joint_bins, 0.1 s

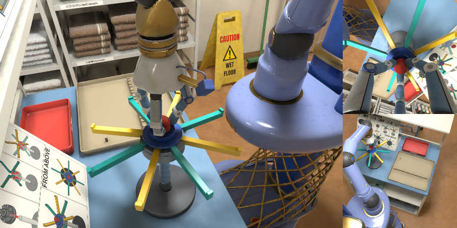R joints -68 30 -64 92 28 76 -2, 477 178 243, -1 1 -100, 100 3 -1, 25, tips 0 -17 146, 18 12 146, -19 13 146. Torso joints 501. Base. Camera 574 536 585, -23 -72 -66, -95 32 -2

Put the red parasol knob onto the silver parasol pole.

123 137 115 127 138 132 165 19 128 128 128 128 128 128 128 128 128 128 128 128 128
